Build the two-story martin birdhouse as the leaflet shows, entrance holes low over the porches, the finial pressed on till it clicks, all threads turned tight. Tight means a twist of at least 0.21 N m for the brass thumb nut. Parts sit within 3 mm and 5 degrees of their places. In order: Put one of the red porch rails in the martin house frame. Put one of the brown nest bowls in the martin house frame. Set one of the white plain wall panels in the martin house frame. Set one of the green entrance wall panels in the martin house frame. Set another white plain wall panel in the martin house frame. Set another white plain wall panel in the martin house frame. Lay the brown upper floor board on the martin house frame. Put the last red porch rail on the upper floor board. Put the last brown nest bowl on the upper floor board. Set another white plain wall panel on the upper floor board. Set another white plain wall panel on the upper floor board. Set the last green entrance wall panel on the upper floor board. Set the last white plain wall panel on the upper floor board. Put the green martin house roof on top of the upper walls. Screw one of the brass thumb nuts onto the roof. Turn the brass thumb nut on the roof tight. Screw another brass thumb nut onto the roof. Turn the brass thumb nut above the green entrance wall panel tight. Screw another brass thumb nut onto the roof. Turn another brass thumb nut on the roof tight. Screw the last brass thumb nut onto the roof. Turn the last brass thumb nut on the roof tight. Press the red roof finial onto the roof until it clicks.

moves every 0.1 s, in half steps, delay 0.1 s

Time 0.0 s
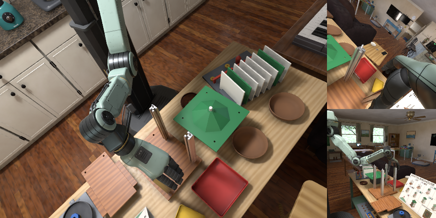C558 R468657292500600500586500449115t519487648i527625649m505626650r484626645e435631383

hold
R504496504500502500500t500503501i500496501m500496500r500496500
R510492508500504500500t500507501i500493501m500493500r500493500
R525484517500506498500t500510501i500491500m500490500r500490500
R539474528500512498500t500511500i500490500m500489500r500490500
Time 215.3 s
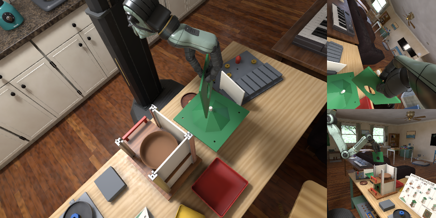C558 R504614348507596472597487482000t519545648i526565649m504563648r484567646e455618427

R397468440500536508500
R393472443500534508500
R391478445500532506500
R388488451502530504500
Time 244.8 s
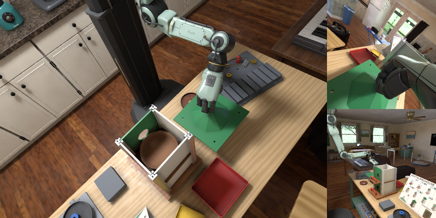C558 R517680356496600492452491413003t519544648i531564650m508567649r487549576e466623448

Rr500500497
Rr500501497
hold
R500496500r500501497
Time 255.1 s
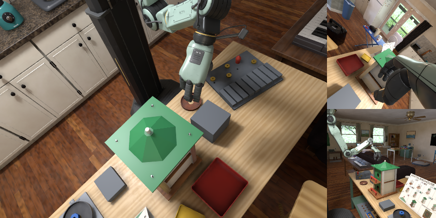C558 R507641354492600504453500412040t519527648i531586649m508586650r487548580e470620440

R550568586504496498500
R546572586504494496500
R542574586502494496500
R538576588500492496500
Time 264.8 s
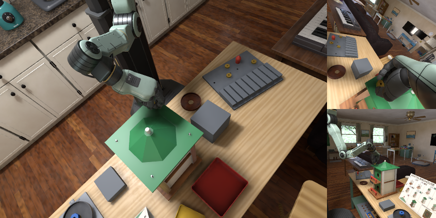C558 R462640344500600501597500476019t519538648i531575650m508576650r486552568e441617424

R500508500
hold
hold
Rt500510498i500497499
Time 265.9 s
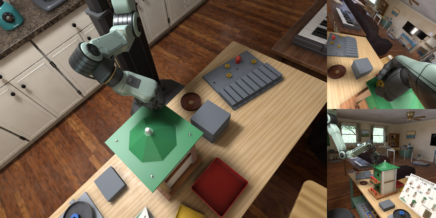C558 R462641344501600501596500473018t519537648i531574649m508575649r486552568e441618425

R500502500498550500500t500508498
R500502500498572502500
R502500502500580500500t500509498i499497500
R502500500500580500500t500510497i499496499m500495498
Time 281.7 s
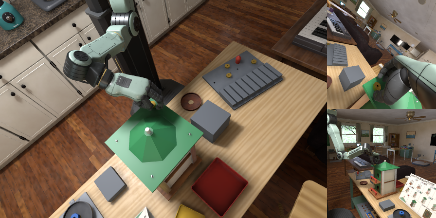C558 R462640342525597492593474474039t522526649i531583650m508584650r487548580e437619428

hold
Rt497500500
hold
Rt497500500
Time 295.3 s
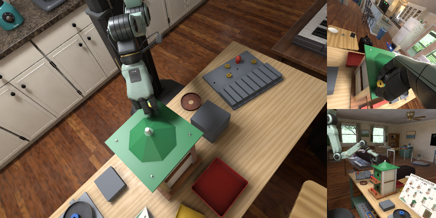C558 R462642344500600500509500400021t519536649i531575651m508576650r487548580e448625449

R500502500500540500500t503526490i497486495m499487494r500500496
R500500500500550500500t505536485i497482493m499483492
R500500500500556502500m499483492r500500496
R498500500500560502500t507535486i497483494m499481492r500500497
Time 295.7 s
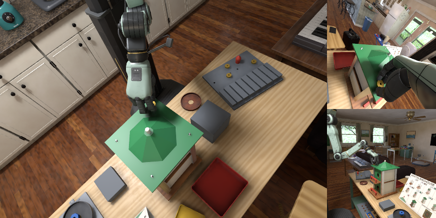C558 R462642344500600500473500404016t517539648i531572649m508576650r487548576e450625449

R496498500500562500500m499480491r500500497
R496498500500562500500r500501497
R496500502502560502500
R496500502502558502500t513533486r500501497
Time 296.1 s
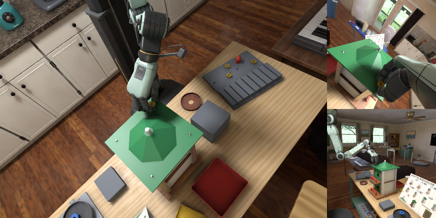C558 R463642344500600499433500426014t511540647i531570649m507575650r487549572e454623443

R494498504502554500500t516533487r500501497
R494498506502548500500t518533487i497487495r500501497
R494498508502530500500t520533487r500501498
R494498508502512500500
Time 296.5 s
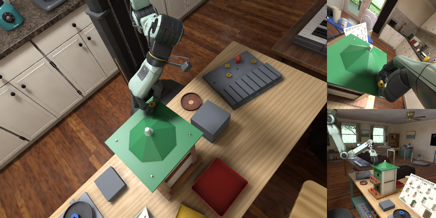C558 R463642343500600499413499450013t509540647i532569649m507576650r487550568e458621436

Rt521534486m500479490r500502499
hold
Rt517526491i497490496m499484493r500501500
R494498506502504500500t506509498i498497499m499494498r500499500
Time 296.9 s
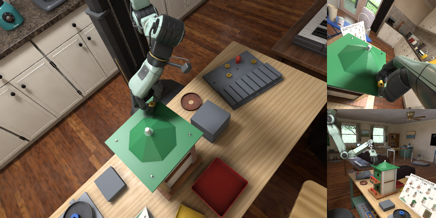C558 R463642344500600499413500451013t510540647i533569649m508576650r487552567e458621436

Rt499500500i499500500m499500500
Rt500499500i499501500r500499500
Rm499500500
R498500506t501500499i499499499m500501499
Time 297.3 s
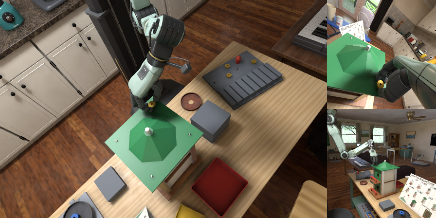C558 R462642344500600499412499452018t509538647i533572650m507577650r487551567e458621435

Rt500498500i500501499m500503500
Rt503493500i499506499m500506500r500499504
Rt506494501i499508499m500504500r500499506
Rt507496501i499508500m501502500r500499506
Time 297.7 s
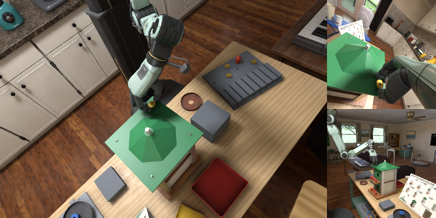C558 R462642344500600500412500452028t512532647i532578649m507581650r487550571e458621435

Rt506499501i499503501m501499500r500499507
Rt504500501i499500501r500499506
hold
Rr500500502
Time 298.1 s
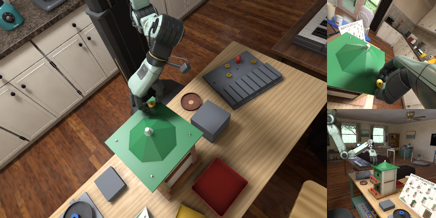C558 R462642344500600500412500452031t518531648i531581650m508581650r487549579e458621435

hold
R500498500t501498500i500502500m500502500r500500501
R500488500t501495500i500505500m500505500
R500476500
R500462500
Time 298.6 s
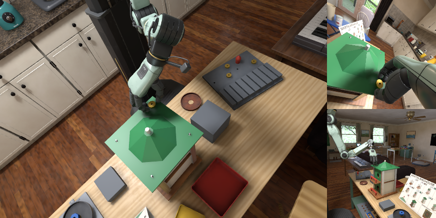C558 R462640344500600500412500452037t519528649i531584650m508584650r487549580e459621434

R502456500
R514464503498496502500
R534480508496490502500
R561498517494484504500
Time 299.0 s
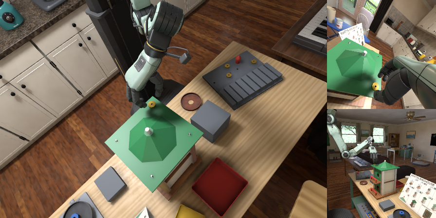C558 R463633344500600499413499451040t520527648i531586650m508586650r487549580e460620432

R583512526490480504500
R600524538490476504500
R608534547490474504500
R606544553494476502500
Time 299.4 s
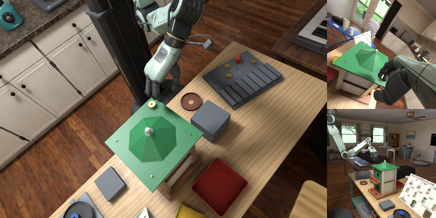C558 R483635351496600491423491437040t520527648i531586650m508586650r487549580e463622443

R601550558498478500500
R595552564502480500500
R593554568506482502500
R587558572506484502500
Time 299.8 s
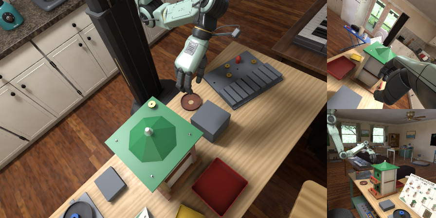C558 R505646365495599489434489426040t520527648i531586650m508586650r487549580e465623450

R583560576508484502500
R576562579508484500500
R572562583508486500500
R566564587508484500500
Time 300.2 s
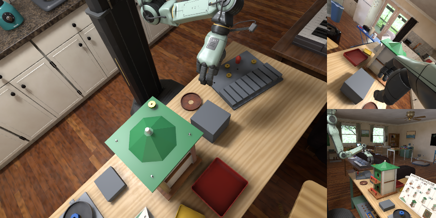C558 R521658380494600492443490419040t520527648i531586650m508586650r487549580e466624454

R564566589508482500500
R558568592508482500500
R552568594506482498500
R544570596506480498500
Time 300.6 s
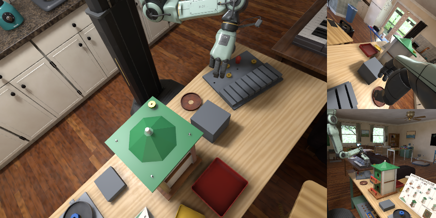C558 R537674402494600496455494411040t520527648i531586650m508586650r487549580e468624460

R540570596506478498500
R534572599504478496500
R530574601504476494500
R522572599506476496500
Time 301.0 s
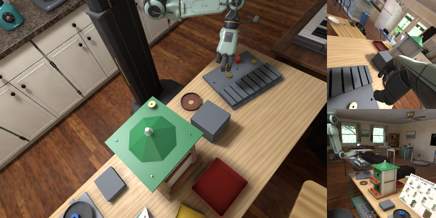C558 R545690424496600497470496405040t520527648i531586650m508586650r487549580e467624465

R518568597506478496500
R512560586506480496500
R507550568504484496500
R504534546504490498500
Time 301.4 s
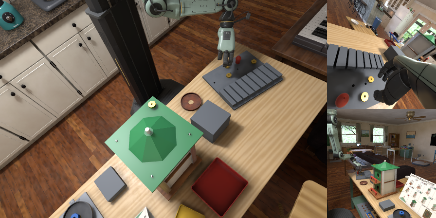C558 R549704444498600498486498401040t520527648i531586650m508586650r487549580e467624468

R501520528504494498500
R501510512502496498500
hold
hold
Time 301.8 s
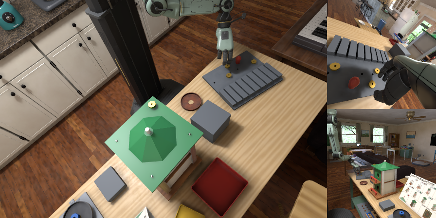C558 R549708449500600499491499400040t520527648i531586650m508586650r487549580e467624469

hold
hold
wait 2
R504506496
R508514492
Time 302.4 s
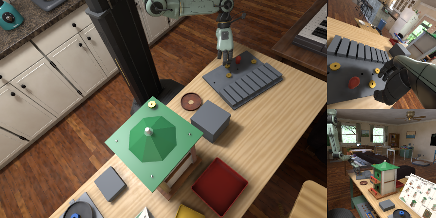C558 R549708449500600499491499400040t520527648i531586650m508586650r487549580e467624469

R514524489502500500500
R515534487
R510536492
R504532496
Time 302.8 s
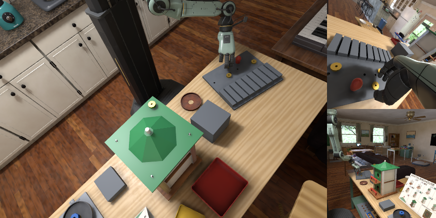C558 R552714446500600500491500400040t520527648i531586650m508586650r487549580e473623469

R500526498500500498500
R500518500
R498510500
hold
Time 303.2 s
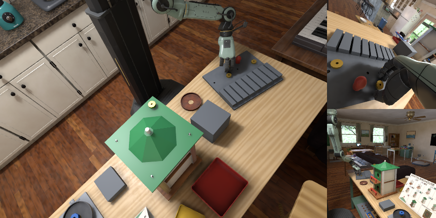C558 R552719446500600500491500400040t520527648i531586650m508586650r487549580e475622469

R500500500
hold
Rt500502500i500499500m500498500
Rt500505500i500495500m500495500
Rt500509500i500492500m500491500
Rt500511500i500490500m500490500
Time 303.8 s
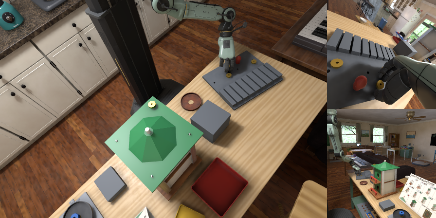C558 R552719446500600500491500400034t520530648i531583650m508582650r487549580e475622469

Rt500509500i500490500m500495500
Rt500503500i500495500m500495500
Rt500500499i499500500m500498499
Rt500505498i499499499m500496498r500500499
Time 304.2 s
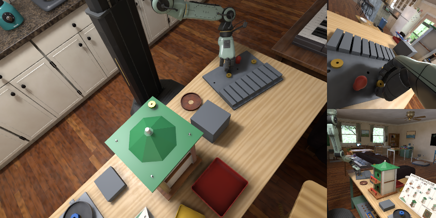C558 R552719446500600500491500400021t520535649i531574650m508576651r487549580e475622469

Rt501511497i499497499m500495498r500500496
Rt501514497i499495499m500494498
Rr500500496
Ri499495498m500493497r500500497
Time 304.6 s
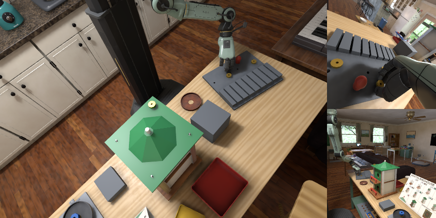C558 R552719446500600500491500400019t520537648i530574650m508575650r487549576e475622469

Rt500511497r500500497
Rr500500497
Rr500501497
R500498500
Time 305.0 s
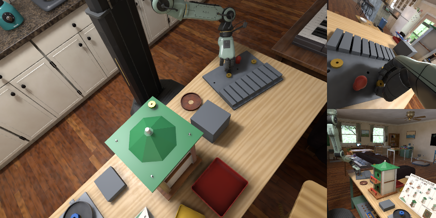C558 R552719446500600500491500400019t520537648i530574649m508575650r487549572e475622469

R500488500r500501497
R500476500
R500466496
R503458488500498500500r500501498
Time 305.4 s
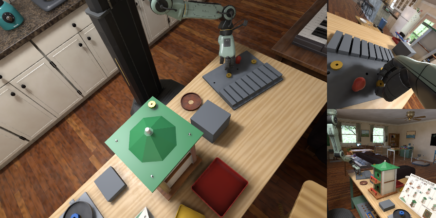C558 R552715446500600500491500400019t520537648i530574649m508575650r487550569e472623469

R508450466502494502500
R510442444502488504500
R511432421502484504500
R510428407504482504500
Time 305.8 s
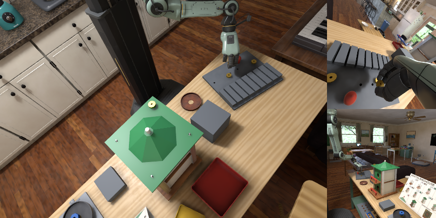C558 R554702434498600502499502400019t520537648i530574649m508575650r487551567e467624465

R505426398504482506500
R501426396500480504500
R497428396500478504500
R491430394500478504500
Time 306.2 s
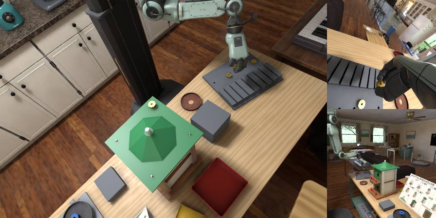C558 R555686412494600505514506401019t520537648i530574649m508575650r487551567e466624461

R485430393500480504500
R479432393500480502500
R475434395500478502500
R469436395498478502500
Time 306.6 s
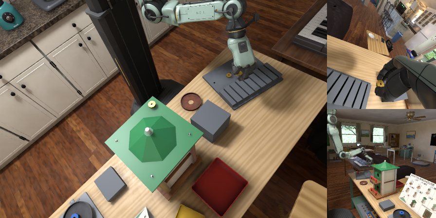C558 R551672391491599505528508404019t520537648i530574649m508575650r487551567e467624456

R465438395498478502500
R459440398498476502500
R453440398498476500500t499512497i500496499m499493498r500501500
R446442400500478500500
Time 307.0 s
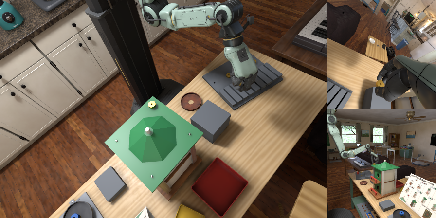C558 R541657365490599503547507412018t520537648i531574649m508575650r487551567e469621444

R442444402500478500500
R438446403498476498500
R432448407498476498500
R426448409498476500500
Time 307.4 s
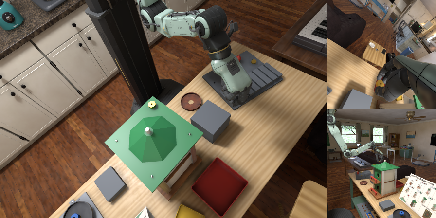C558 R530647346490600501560507420018t519538648i531574649m508575650r487552567e469619434

R422450411498476498500
R416454416500476498500
R410456420500474498500
R407456424500474498500
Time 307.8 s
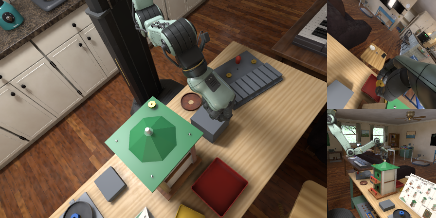C558 R510635324492600499576505436017t519538648i531574650m507575650r487552567e463611415

R403460428500474498500
R397464435500474498500
R391468441502472496500
R388472447502470496500
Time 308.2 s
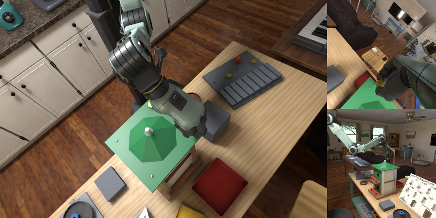C558 R487627310495600498588504453017t519538648i531574650m507575650r487552567e453601399

R382480457502470496500
R381488469502468498500
R377500481502464498500
R378512493502462498500t502510497i499495499m500493497
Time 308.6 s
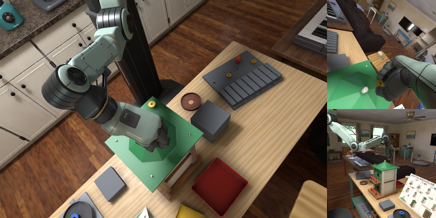C558 R464624302498600498596502474017t519538648i531574650m507575650r487552567e442592390

R380528509502460498500
R389538523502458500500
R409542528502462500500
R433538527500470500500
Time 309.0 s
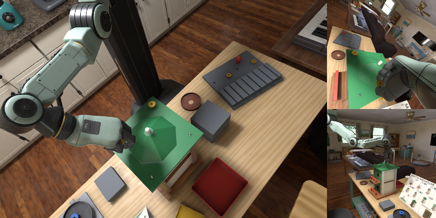C558 R439631305500600499600500504017t520538648i532575650m507574650r487552567e428581383

R459528522500478502500
R477518513500486502500
R490506506
hold
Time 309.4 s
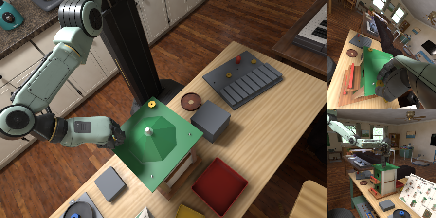C558 R430637309501600499598500519017t520538648i532575650m507574650r487552567e423577381

R500500500502500502500
hold
hold
hold
